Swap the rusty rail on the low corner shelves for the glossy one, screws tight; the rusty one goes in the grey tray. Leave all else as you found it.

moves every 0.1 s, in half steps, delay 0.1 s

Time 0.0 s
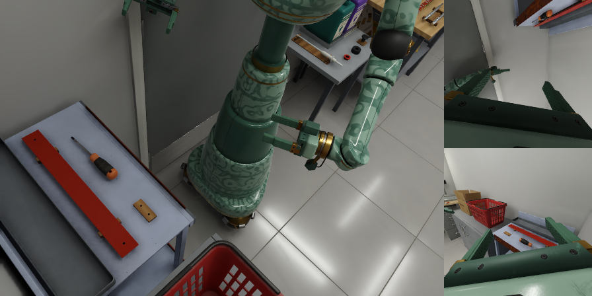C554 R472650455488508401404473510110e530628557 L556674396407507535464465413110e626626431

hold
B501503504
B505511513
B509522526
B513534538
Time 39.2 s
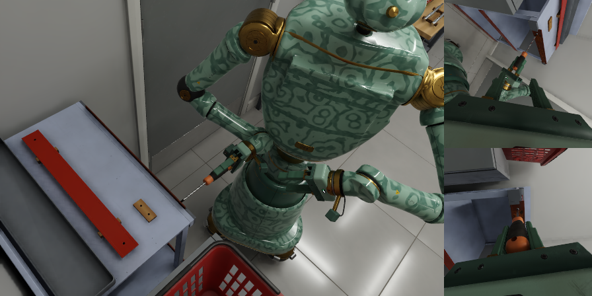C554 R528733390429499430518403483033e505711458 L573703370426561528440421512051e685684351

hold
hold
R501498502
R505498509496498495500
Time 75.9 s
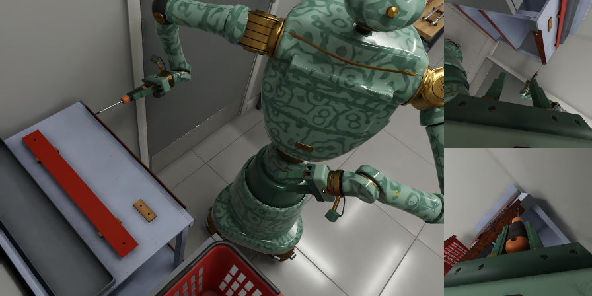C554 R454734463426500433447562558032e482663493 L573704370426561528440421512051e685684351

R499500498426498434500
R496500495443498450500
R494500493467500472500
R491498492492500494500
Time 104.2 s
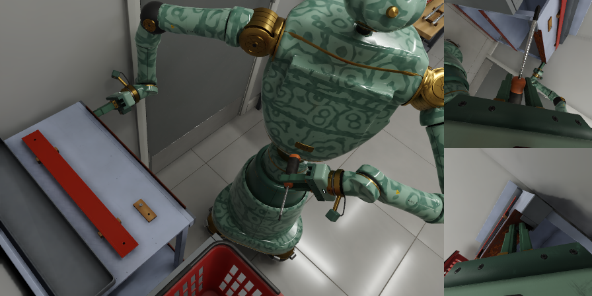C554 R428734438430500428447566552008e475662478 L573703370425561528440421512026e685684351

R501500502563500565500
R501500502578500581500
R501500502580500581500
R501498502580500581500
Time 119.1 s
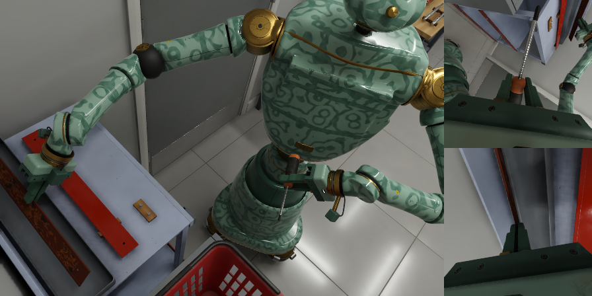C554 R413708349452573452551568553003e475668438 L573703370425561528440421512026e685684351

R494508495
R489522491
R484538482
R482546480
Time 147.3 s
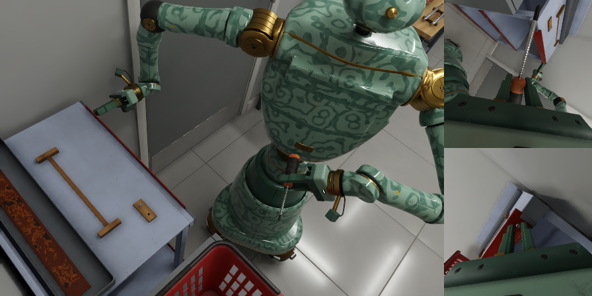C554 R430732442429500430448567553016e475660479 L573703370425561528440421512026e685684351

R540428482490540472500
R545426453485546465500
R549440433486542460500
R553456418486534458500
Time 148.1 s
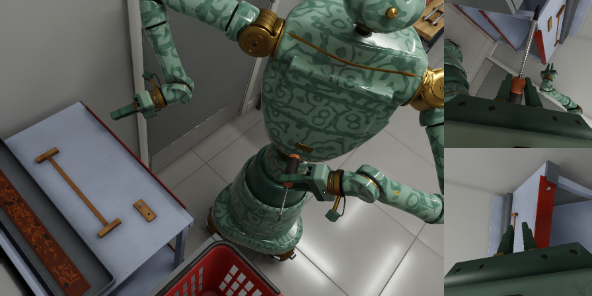C554 R450713420412535467514584552018e473636475 L573703370425561528440421512026e685684351

R557506381495506449500
R555510382499504448500
R555514382505500446500
R553518384510496443500
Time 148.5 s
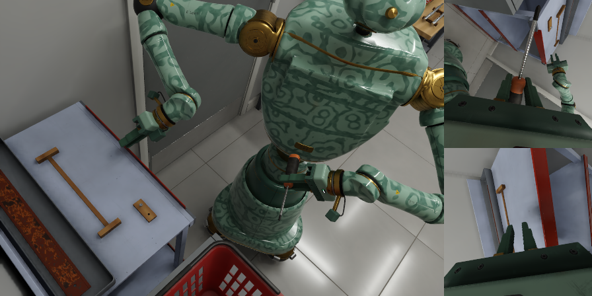C554 R461714396428563471546575548018e472652472 L573703370425561528440421512026e685684351

R551518385517492439500
R546518395523490437500
R540516409526486440500
R532512426530484445500
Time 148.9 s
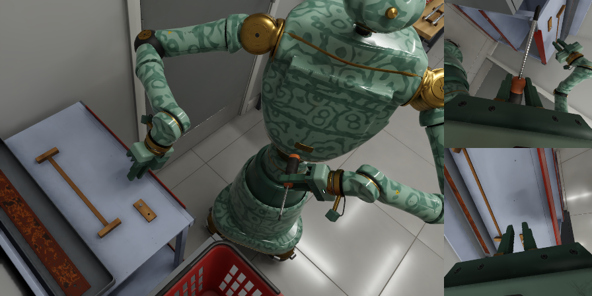C554 R471718372462590479569543558018e474672454 L573703370425561528440421512026e685684351

R523510445532484453500
R516510464525486465500
R509512483515492481500
R503510497506496492500
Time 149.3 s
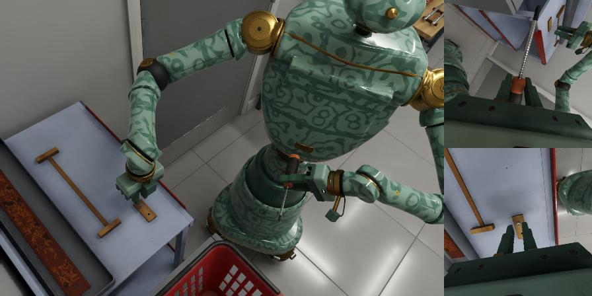C554 R477721359496600497571505570018e479676433 L573704370425561528440421512026e685684351

R501504502
hold
hold
hold
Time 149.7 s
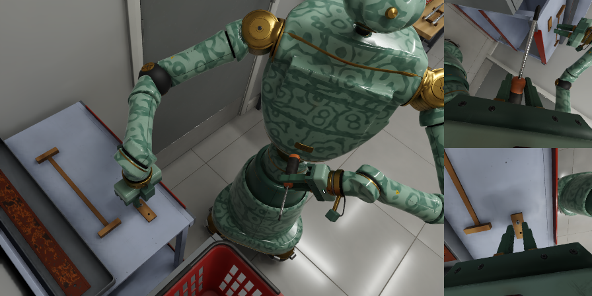C554 R477722359500600500570500572018e480677430 L573703370425561528440421512026e685684351

hold
hold
R498500501
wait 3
R502508501500500500497
R502516501
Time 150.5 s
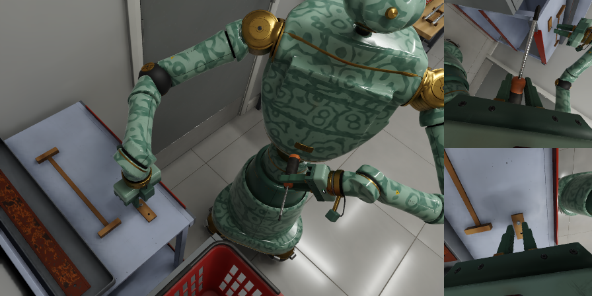C554 R477722359500600500570500572018e480677430 L573703370425561528440421512026e685684351

R501522502
R500520500
R500516500
R500510500
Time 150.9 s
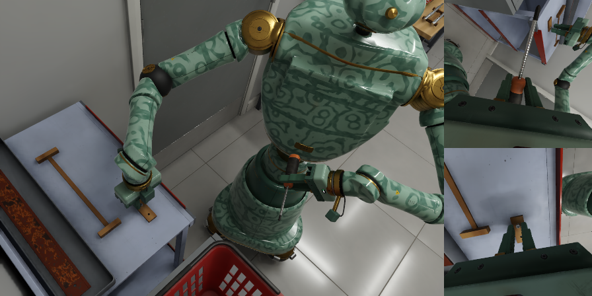C554 R477726359500600500570500572015e481679431 L573703370425561528440421512026e685684351

hold
hold
R501500502500500500485
hold
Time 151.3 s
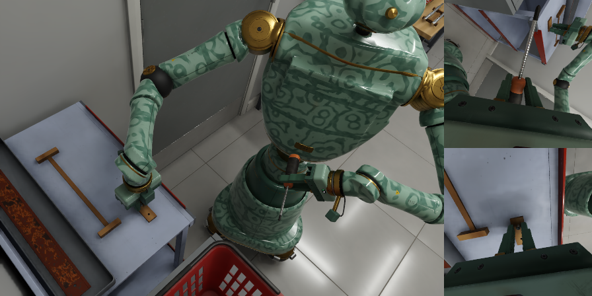C554 R477728359500600500570500572015e481680431 L573703370425561528440421512026e685684351

hold
hold
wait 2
R500492500
R502484499
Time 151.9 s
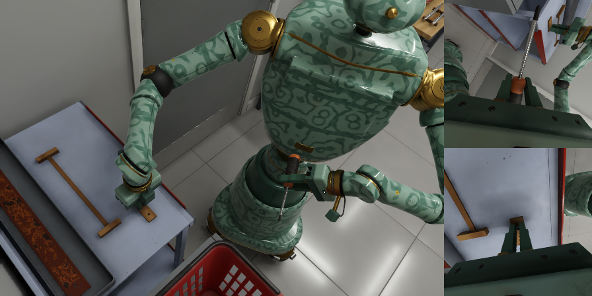C554 R477728359500600500570500572008e481680431 L573703370425561528440421512026e685684351

R508470498498494501500
R515460494495484504500
R532462488490462509500
R547472484486440515500
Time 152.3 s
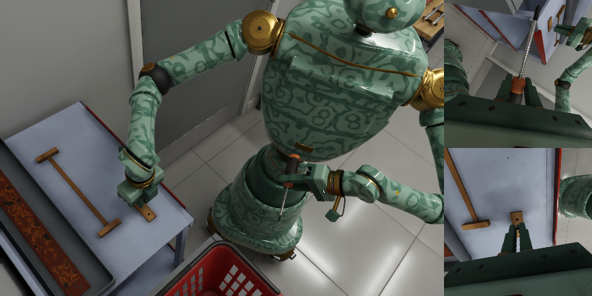C554 R479721358498600497563503577008e480677431 L573703370425561528440421512026e685684351

R557480487483426522500e508520512
R559480495484418530500e508524519
R554482507489418539500
R548484515492420544500
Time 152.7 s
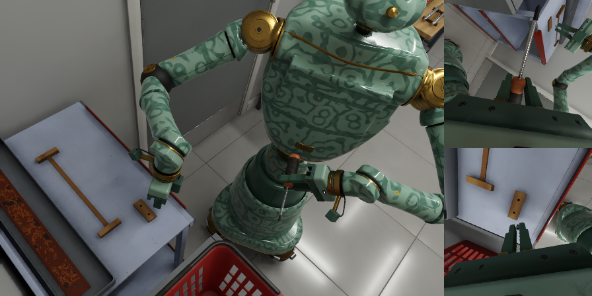C554 R491717356486597482512520597008e481680433 L573703370425561528440421512026e685684351

R543484519498422549500
R538488524501426554500
R533492526504434555500
R526496526506440557500
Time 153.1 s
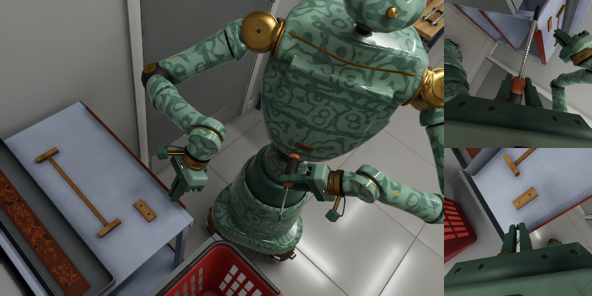C554 R499714360465588467452514587008e481682437 L573704370425561528440421512026e685684351

R522500527512442561500
R521504527515442564500
R520508525516446568500
R518514526517448572500
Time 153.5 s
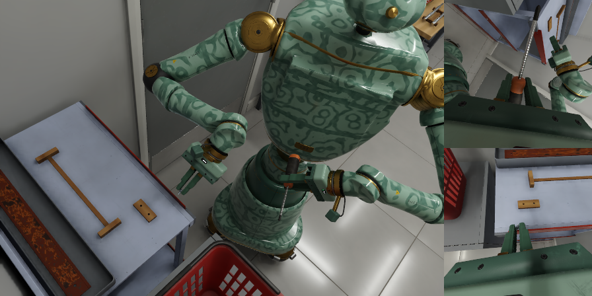C554 R504714365446571454422478558008e482685440 L573703370425561528440421512026e685684351

R518520524518454574500
R514526521520458575500
R513534517521462577500
R512538513521466579500
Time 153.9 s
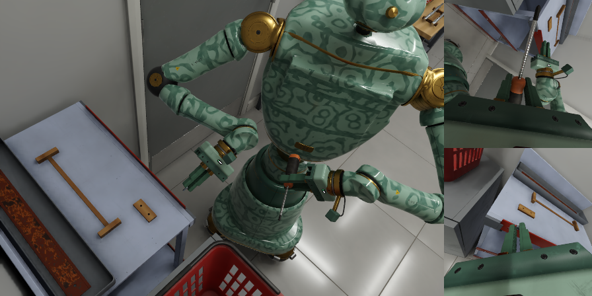C554 R507719370432544442433430526008e484688441 L573703370425561528440421512026e685684351

R511544509519472578500
R511546507518476574500
R507546502515482566500
R503540497513486557500
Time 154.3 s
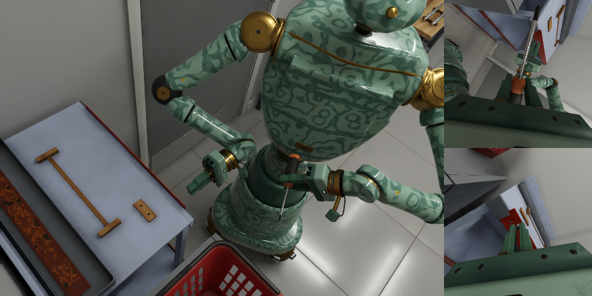C554 R510728372428513432478403505008e488693437 L573703370425561528440421512026e685684351

R498526492508492535500
R493510492
R494502495501500502500
R498500499
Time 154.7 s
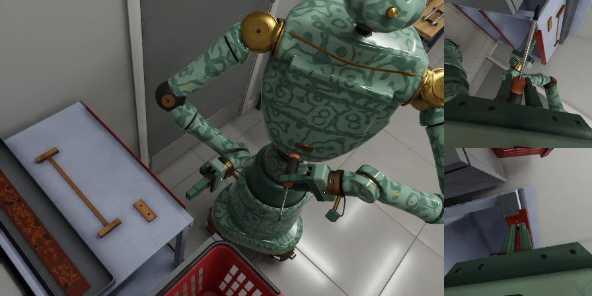C554 R509733370430500428499400500008e491695434 L573703370425561528440421512026e685684351

hold
hold
hold
R500498494
R499498488
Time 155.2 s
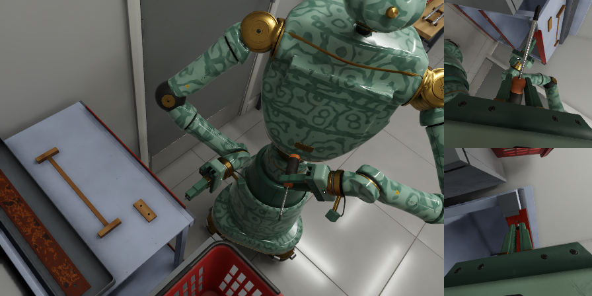C554 R509733370430500428500400500008e491695434 L573703370425561528440421512026e685684351

R494498487
R489500493
R489500497
R491500498
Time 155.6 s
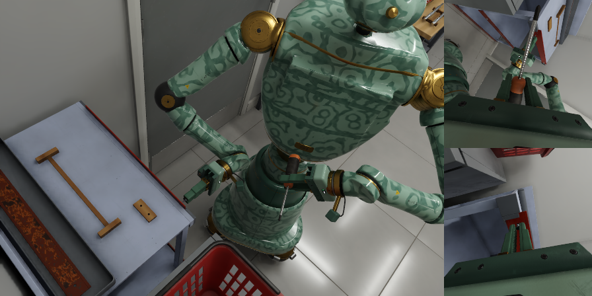C554 R507733368430500428500400500008e490694432 L573703370425561528440421512026e685684351

hold
hold
R500498500
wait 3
R498500499
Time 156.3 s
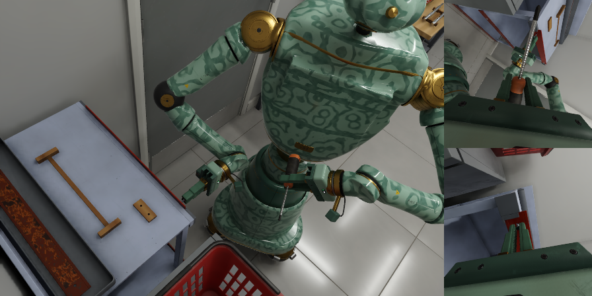C554 R507733368430500428500400500008e490693432 L573703370425561528440421512026e685684351

R495500497
R493500498
R494500500
R495500497
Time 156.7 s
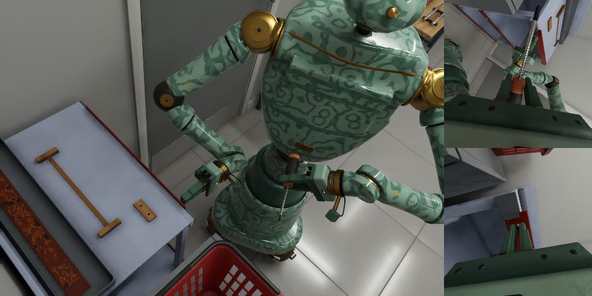C554 R506733367430500428500400500008e489693432 L573703370425561528440421512026e685684351

R495500497
R494500495
R494500493
R496498495
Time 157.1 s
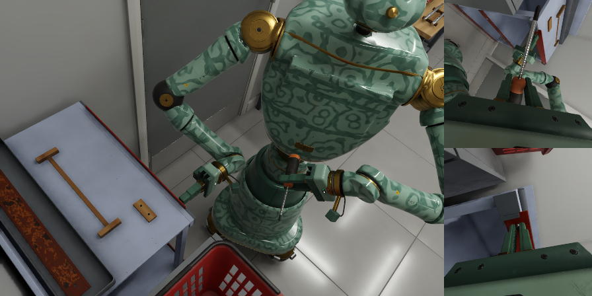C554 R504733366430500428500400500008e489692431 L573703370425561528440421512026e685684351

hold
hold
hold
R498500499
R494500495494500495500
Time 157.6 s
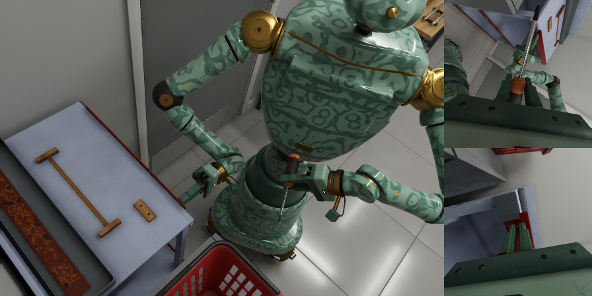C554 R504733366430500428500400500008e489692431 L573703370425561528440421512026e685684351

R494500495470500469500
R497500497443500442500
R497500497428500427500
R498500499425500422500
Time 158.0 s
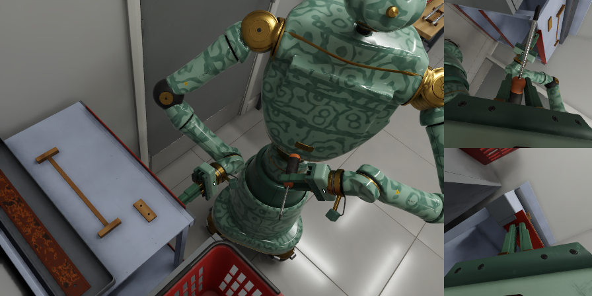C554 R504733365430500428473407526008e489693433 L573703371425561528440421512026e685684351

R496500499422500421500
R496500499425502422500
R495500497425502422500e507514525
R495500497425502422500
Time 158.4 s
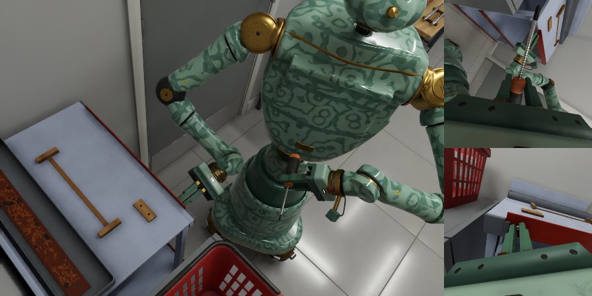C554 R504733365431500428434461564008e490697440 L573703370425561528440421512026e685684351

R495500497423502423500
R495500497425502424500e509516524
R495500497423502423500
R495500497422502421500
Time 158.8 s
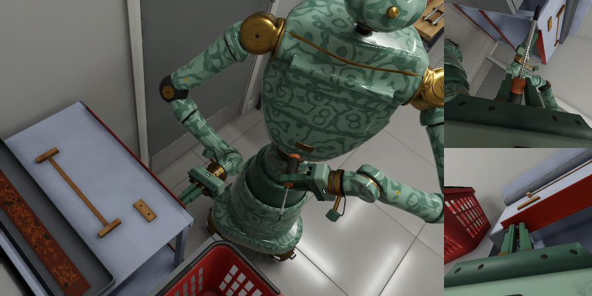C554 R504733365431500428433537565008e492700445 L573703370425561528440421512026e685684351

R495500497425500422500e511512522
R496500499425500422500
R495500497423502423500
R495500497423502423500e517514522
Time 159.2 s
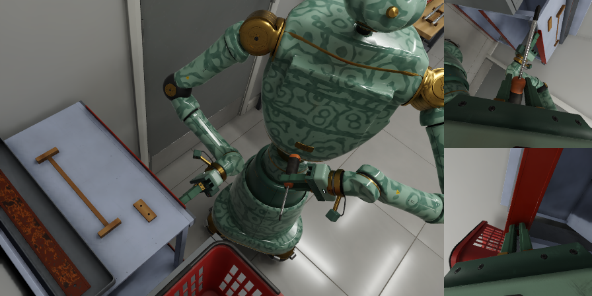C554 R504733365431500428471592528008e495703450 L573703370425561528440421512026e685684351

R495500497425500422500
R495500497425500422500
R495500497424502420500e517516522
R496500499430502427500
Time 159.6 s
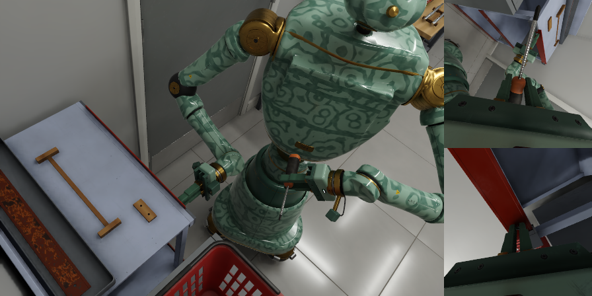C554 R504733365431500428526593474008e499706456 L573703370425561528440421512026e685684351

R498500499455500453500
R498500501
R501500504
R504500505
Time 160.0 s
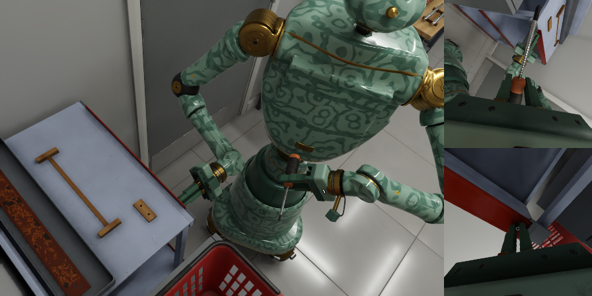C554 R504733365430500428549573452008e501708459 L573703370425561528440421512026e685684351

R504500507
hold
hold
R504500507500502500510
R504500507500502500507
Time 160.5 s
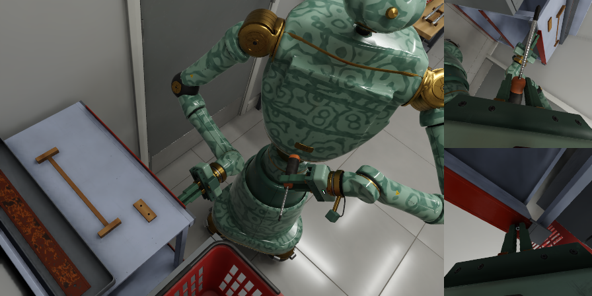C554 R504733365431500428549573452008e501708459 L573704370425561528440421512026e685684351

hold
hold
hold
R500500500
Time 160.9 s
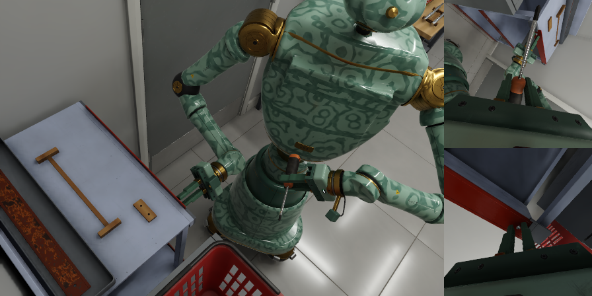C554 R504733366430500429549573452015e501709459 L573703370425561528440421512026e685684351

R502500501
R506500505
R513498515500498500500
R523498529
R533498549500494500537e496494530 L493502506
